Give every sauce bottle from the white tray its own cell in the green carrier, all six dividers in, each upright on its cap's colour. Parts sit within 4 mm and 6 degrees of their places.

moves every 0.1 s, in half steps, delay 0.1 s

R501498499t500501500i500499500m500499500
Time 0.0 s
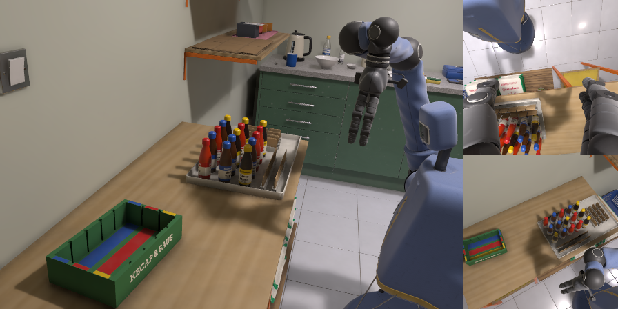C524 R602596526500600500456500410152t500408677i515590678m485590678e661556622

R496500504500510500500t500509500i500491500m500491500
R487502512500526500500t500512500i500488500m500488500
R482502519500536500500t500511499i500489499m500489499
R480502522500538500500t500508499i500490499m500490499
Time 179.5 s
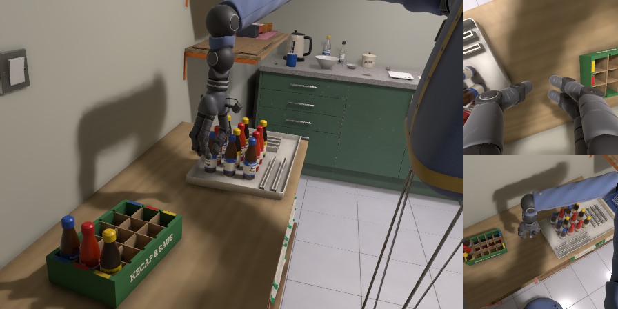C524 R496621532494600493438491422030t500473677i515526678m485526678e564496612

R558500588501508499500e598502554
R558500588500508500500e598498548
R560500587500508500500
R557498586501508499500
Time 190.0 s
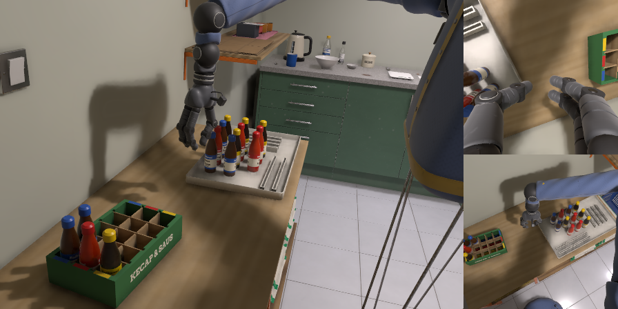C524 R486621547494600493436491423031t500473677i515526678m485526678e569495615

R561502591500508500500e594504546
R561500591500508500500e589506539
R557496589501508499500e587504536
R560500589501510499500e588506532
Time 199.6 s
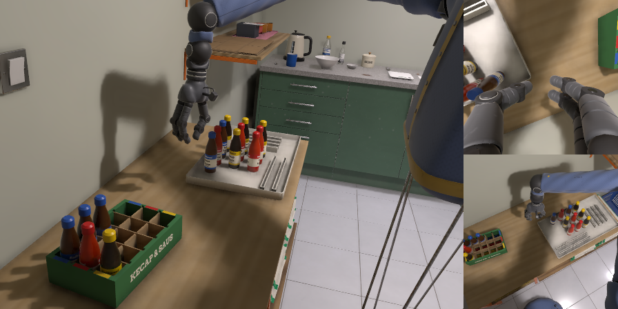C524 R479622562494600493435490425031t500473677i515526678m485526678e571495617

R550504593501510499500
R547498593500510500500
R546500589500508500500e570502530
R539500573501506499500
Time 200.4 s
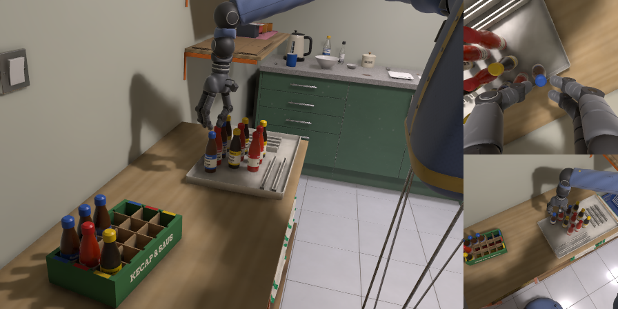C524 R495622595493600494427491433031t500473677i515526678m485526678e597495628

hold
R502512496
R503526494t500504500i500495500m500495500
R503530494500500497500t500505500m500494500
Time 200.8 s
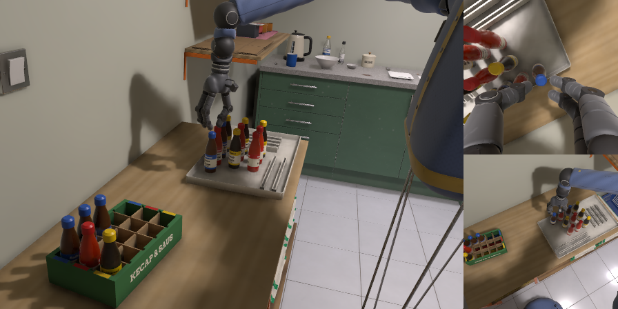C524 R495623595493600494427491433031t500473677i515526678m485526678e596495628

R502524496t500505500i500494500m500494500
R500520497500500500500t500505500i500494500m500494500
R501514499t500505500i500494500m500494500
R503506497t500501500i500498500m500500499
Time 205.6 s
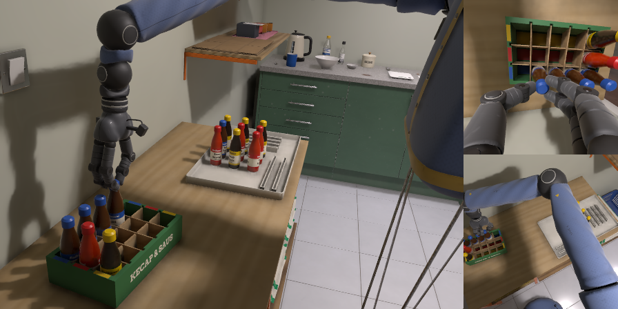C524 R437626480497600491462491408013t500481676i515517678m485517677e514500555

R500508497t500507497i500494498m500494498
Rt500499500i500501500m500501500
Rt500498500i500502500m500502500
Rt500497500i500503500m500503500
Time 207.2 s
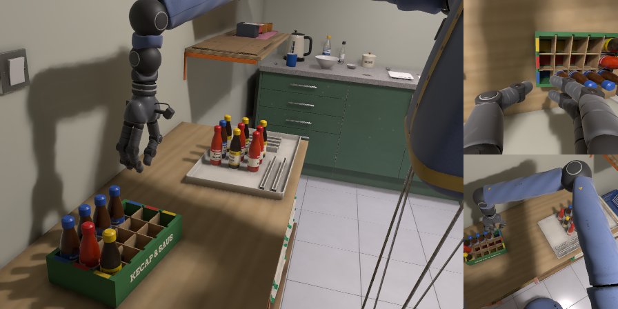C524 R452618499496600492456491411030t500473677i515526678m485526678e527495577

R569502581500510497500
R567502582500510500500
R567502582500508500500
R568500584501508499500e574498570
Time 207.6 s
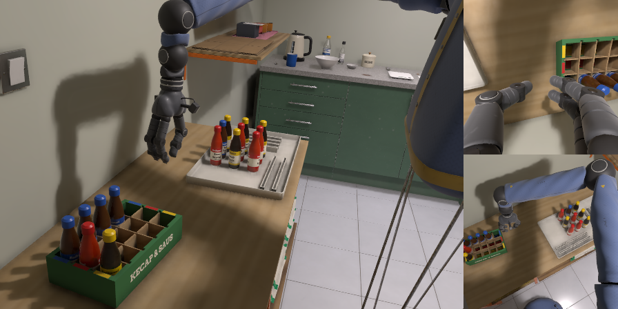C524 R467619517495600492450491414031t500473677i515526678m485526678e542495595

R570500583501508499500e575498561
R567500582501508499500e579500560
R570504583500508497500e583506559
R566496584500510500500e589498559
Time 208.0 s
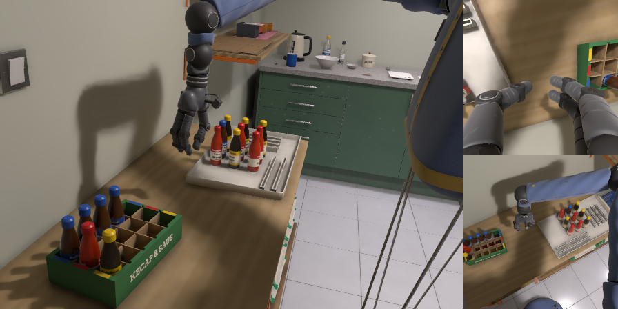C524 R482620536495600493444491417031t500473677i515526678m485526678e560495609

R567500582500510500500e588500552
R569502581501508499500
R570502583501508499500
R567500582500510500500
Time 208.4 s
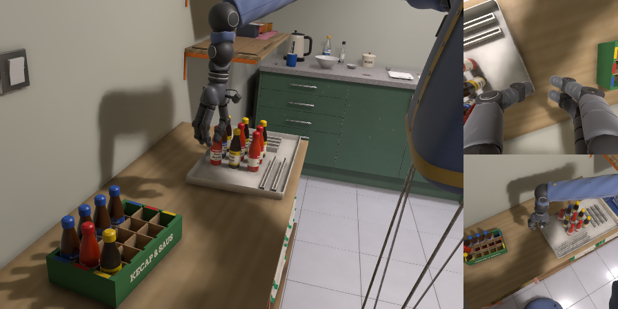C524 R497621554494600493439491421031t500473677i515526678m485526678e580494621

R567500582500510500500e599504538
R568500584501508499500e598500534
R569500581501508499500e595504528
R569500581501508499500e598506525
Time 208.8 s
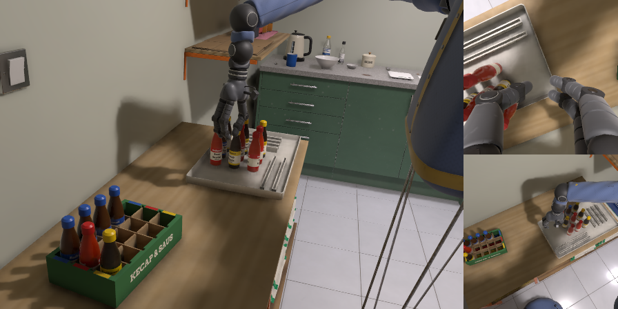C524 R511621573494600493434491426031t500473677i515526678m485526678e602495630

R569500581500508500500e598506520
R569500581500510500500
R564498580501510499500
R556502565501506499500
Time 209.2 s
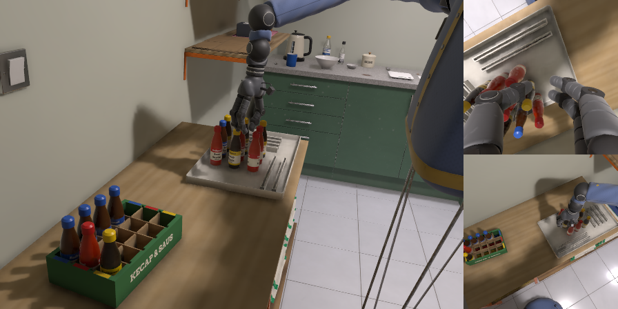C524 R526622591493600493429490430031t500473677i515526678m485526678e624496634

R538498546500504500500
R521498522
hold
hold
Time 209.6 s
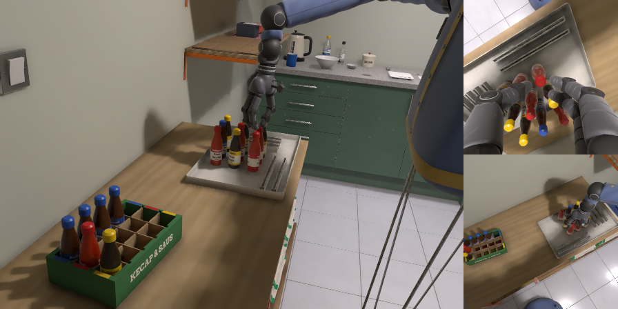C524 R535622602493600493427490433031t500473677i515526678m485526678e637498635

R500496497
hold
hold
hold
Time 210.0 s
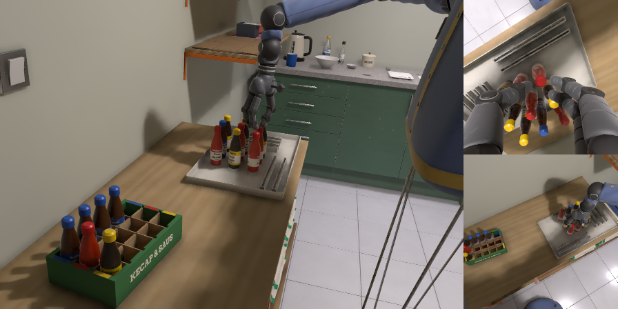C524 R535622602493600493426491433031t500473677i515526678m485526678e637498635

R501496499
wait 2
R502496496
hold
R502504496
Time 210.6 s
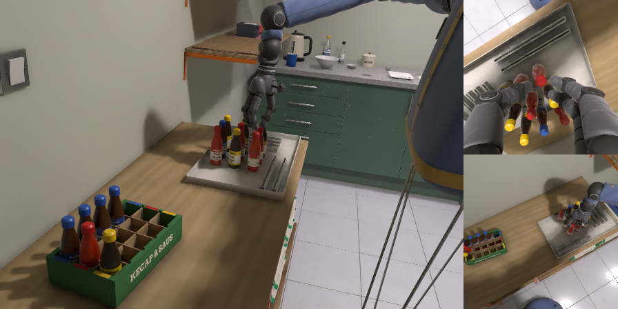C524 R535622602493600494427491433031t500473677i515526678m485526678e637497635

R502518496503502500500
R502526496t500506500i500495500m500496500
R500526497
R500522497t500506500i500495500m500496500
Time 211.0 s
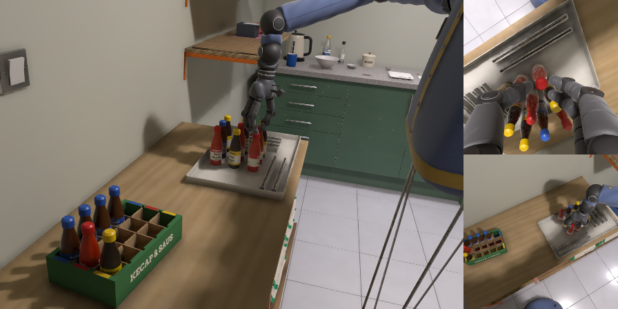C524 R535627602493600495426492433026t500476677i515524678m485524678e635499635

R503516497t500506500i500495500m500496500
R502508496t500506500i500495500m500496500
R500502497t500501500i500500499m500495500
R500502497t500506497i500495498m500496498
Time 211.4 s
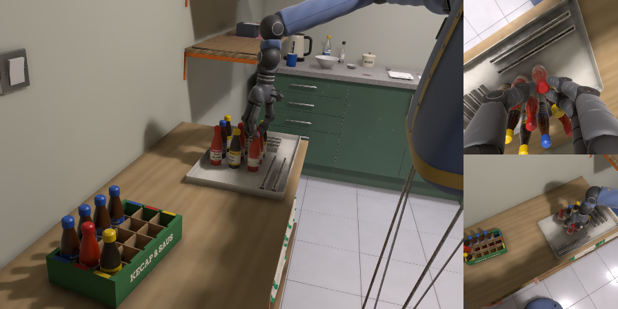C524 R535630602493600495426492433017t500481677i515520679m485521678e634500635

Rt500517492i500487495m500489495e492496500
Rt500526487i500480492m500482492
Rt500528486i500478491m500480492
Rt500527487m500480492
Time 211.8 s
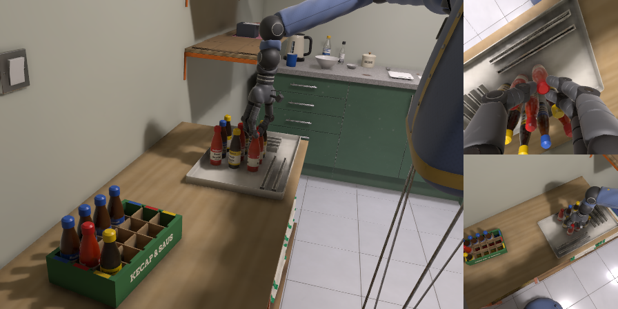C524 R535631602493600495426491433014t500483676i515519677m485519677e634500635

R503484497t500526487
R502460496
R495438483500498500500e501478499
R480430461500496500500
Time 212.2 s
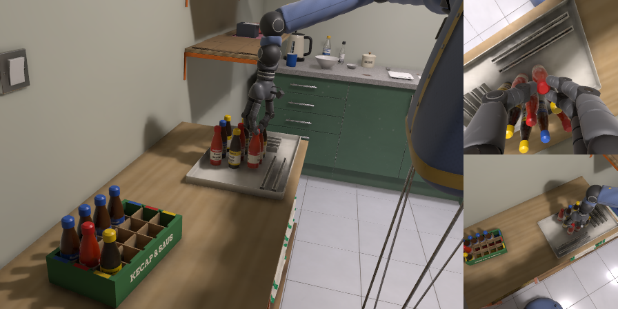C524 R534626602493600495426491433013t500483676i515519677m485519677e635499635

R463442438501494499500
R451466417501492499500
R442480406500490500500e411490488
R443486405499490499500e404488483
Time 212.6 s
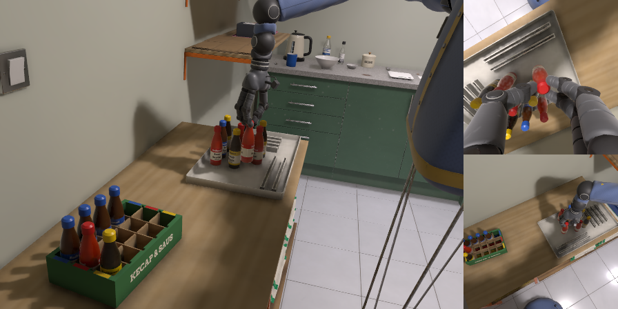C524 R526616587494600495430492430013t500483676i515519677m485519677e625494634

R445484407500490500500e407488480
R446484405499490501500e409490476
R447484404499490501500e407492472
R445482404499490501500
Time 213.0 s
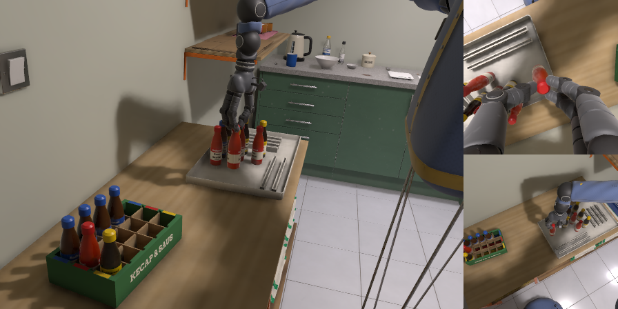C524 R513614568494600494435492425013t500483676i515519677m485519677e604491630

R443484402500490500500
R443486405500490500500e406496459
R443486405499492501500e412494457
R443488405499492501500e415498454
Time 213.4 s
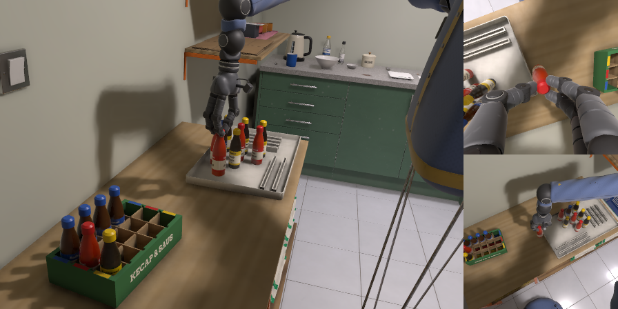C524 R501611548495600494441492420013t500483676i515519677m485519677e582489622

R445488404499492501500e412500448
R445492404500492500500e411502444
R445492404500494500500e415502443
R446496402499494501500e421506440
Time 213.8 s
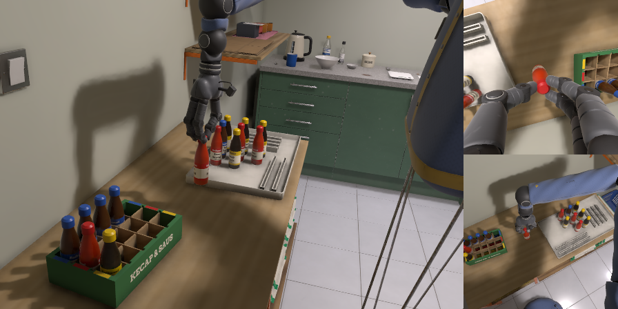C524 R488610528496600493445492417013t500483676i515519677m485519677e561488610

R445496404500494503500e424504437
R446496405500494503500e424506429
R445496404499494501500e426506424
R443496405500494500500
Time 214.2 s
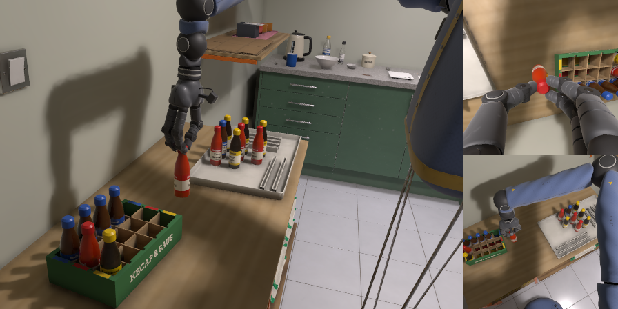C524 R475610507495600493449492414013t500483676i515519677m485519677e543489595

R443494405499494501500
R446496405499494501500
R446496405500494503500e440508416
R445496404501494501500e442502412
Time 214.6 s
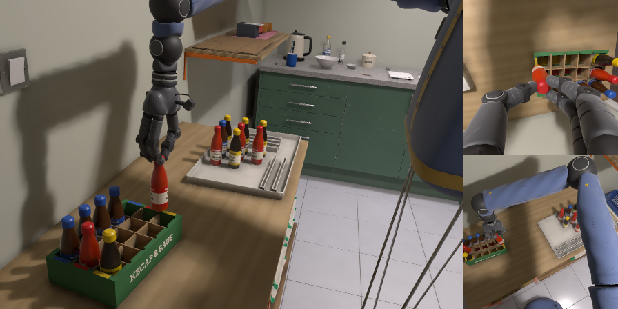C524 R462610487496600492453491412013t500483676i515519677m485519677e528490578

R445496404501494501500e446504411
R445496404499494501500e451506411
R445494404499494501500
R446494405500494503500
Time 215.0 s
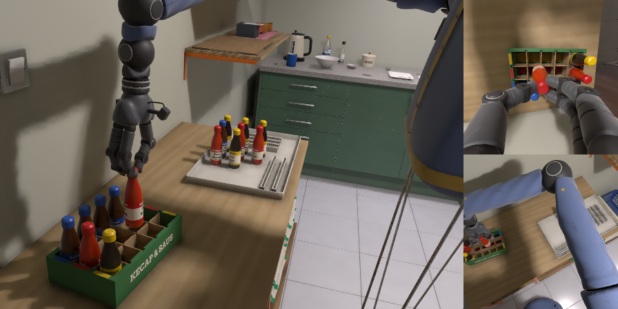C524 R450610467497600492457492410013t500483676i515519677m485519677e516490558

R453496415500494503500
R462496434
R477496458500498503500
R492496483
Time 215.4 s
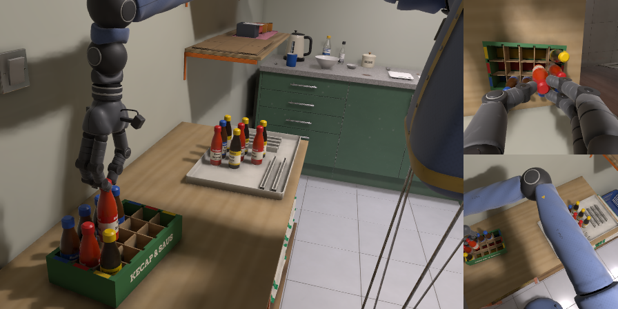C524 R439610451496600492460491409013t500483676i515519677m485519677e508492540

hold
R503496500
R503498497500500500500
R503506497
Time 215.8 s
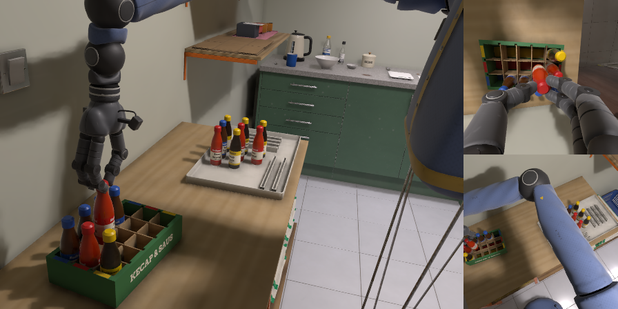C524 R439610450495600492461491408013t500483676i515519677m485519677e507492538

R503520497e497514494
R503538497e497524497
R501552499e496538493
R501560499e496544490
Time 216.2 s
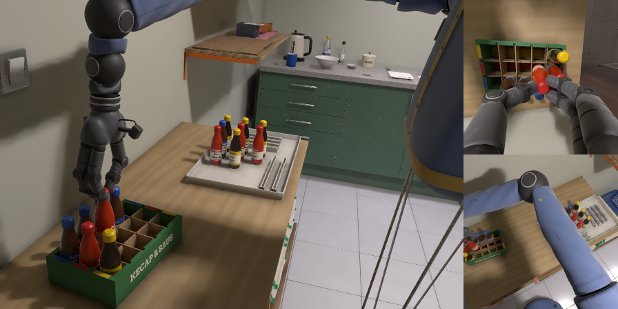C524 R439616450496600492461491408013t500483676i515519677m485519677e507495537

R501556499499500501500e496538493
R504548496
R502528496
R504516496t500513494i500489496m500489496
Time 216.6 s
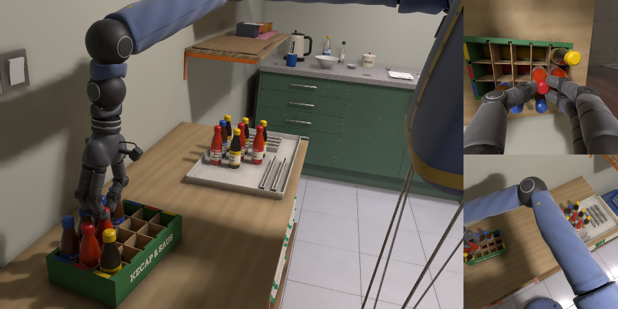C524 R439628450496600492461491408013t500483676i515519677m485519677e507502536

R503504497t500499500i500499500m500499500
Rt500499500i500501500m500501500
R500502497t500498500i500503500m500503500
Rt500497500i500504500m500504500
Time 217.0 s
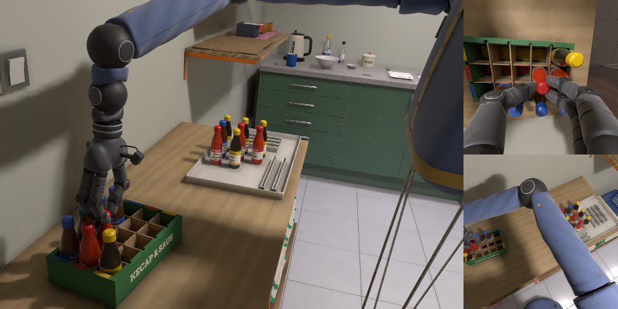C524 R439629450495600491461490408017t500481676i515520677m485521677e507504536

hold
hold
R503470497t500499500m500499500
R506444503t500495500i500502500m500501500
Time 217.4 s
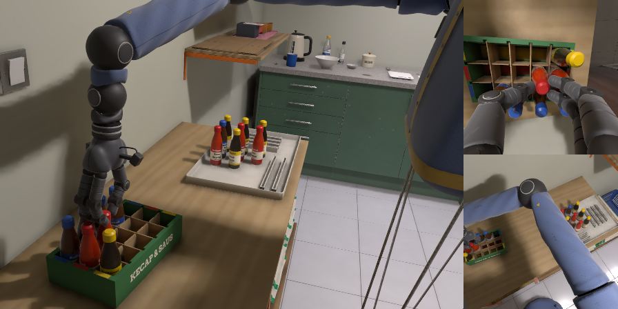C524 R439629450496600492461490408023t500478676i515523677m485524677e507504536

R519440532501502499500
R534456565501506499500m500502501
R543476586500508500500
R548492598499508499500t500499500
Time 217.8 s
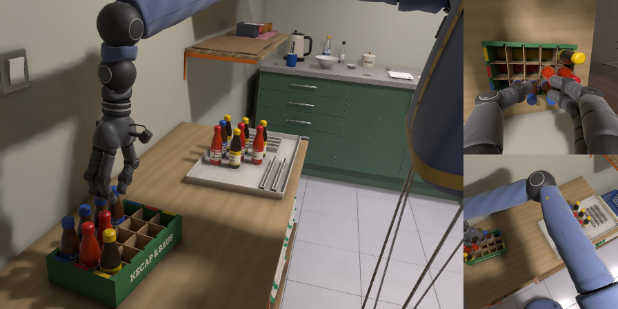C524 R444618460495600492458491410029t500474676i515525678m485525678e510498545

R551502600500508497500i500501501e544498593
R550502599501508499500e547492590
R550500596501506499500e551496589
R548496598501508499500e556500588
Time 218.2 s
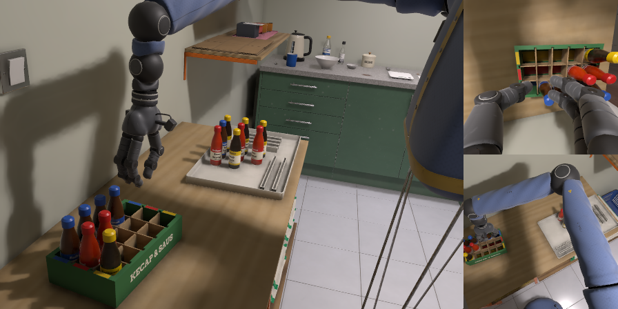C524 R455619482495600492453490412031t500473676i515526678m485526678e520497566

R552502599501508499500e560500587
R550500599501508499500e563500584
R550500599500508497500e567500582
R551502598500508497500e570502580
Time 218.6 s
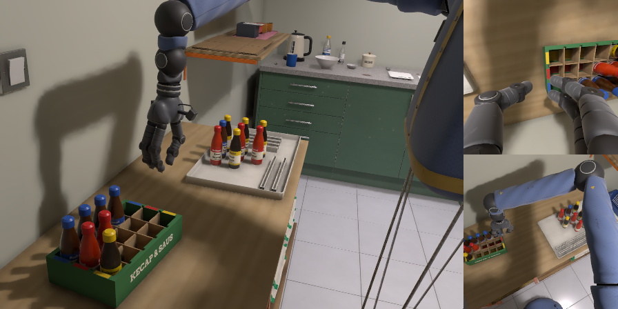C524 R466619503494600493448491415031t500473676i515526678m485526678e533496585

R550500599500508500500e574498576
R551502598501508499500e573500568
R551502598501508499500e579504569
R548498598500508500500e580500562
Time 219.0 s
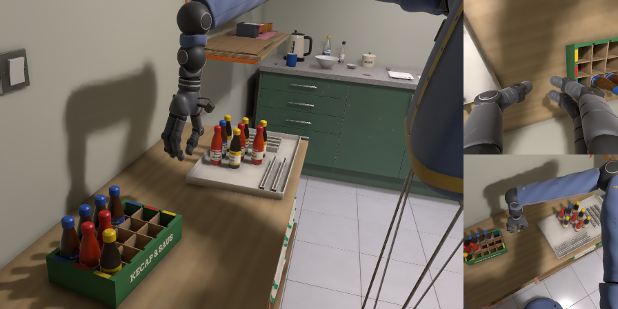C524 R477620525494600493443491418031t500473676i515526678m485526678e549495601

R550498599500508500500e582498560
R550498599501508499500e585504557
R550498599501508499500e583500553
R554506598501508499500e586504548
